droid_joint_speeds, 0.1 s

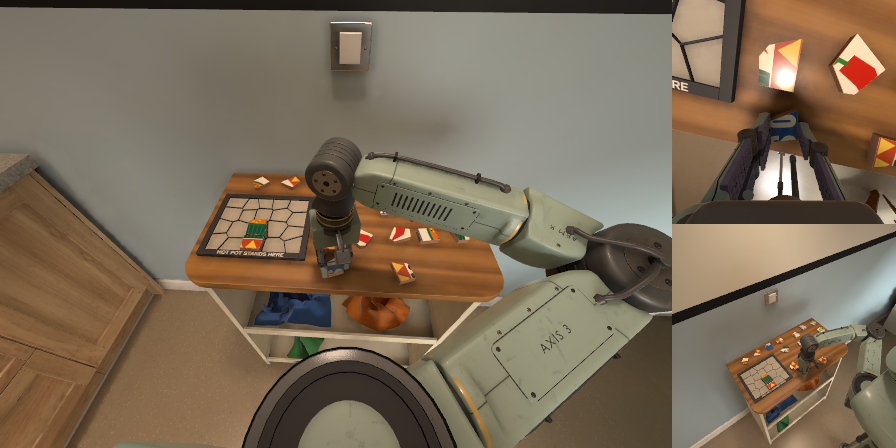R joints 62 96 -75 138 106 -95 61, 529 46 879, 0 0 -100, 30 -95 0, 34. Torso joints 614. Base. Camera 234 9 1342, 66 8 -75, 12 -99 0

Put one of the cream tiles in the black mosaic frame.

[-0.06, 0.16, 0.20, -0.14, 0.24, -0.05, -0.11, 0.76, -0.003, 0.000, 0.000, 0.00]
